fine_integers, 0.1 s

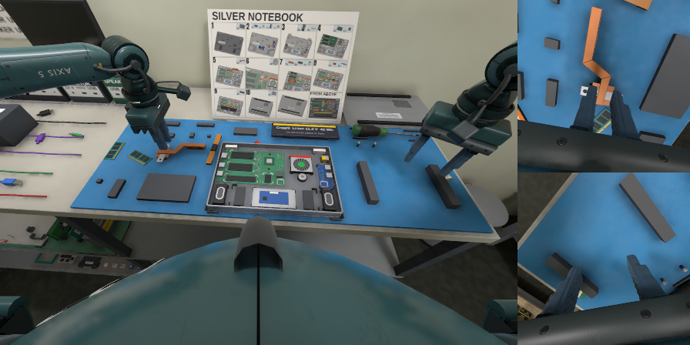R 402 -365 100, 0 0 -100, 56 83 0, 60. L 510 246 61, 0 2 -100, -100 5 0, 19. Base. Head 0 52. Camera 105 0 440, 62 0 -78, 0 -100 0
40210,-36477,10015,-9221,-30014,-23,5983,50990,24631,6130,-21565,22623,208,1900,0,0,0,-15,8989

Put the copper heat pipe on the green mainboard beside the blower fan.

40209,-36480,10014,-9222,-30013,-23,5983,50991,24641,5330,-21607,22667,110,1900,-1,-5,1,-21,8984
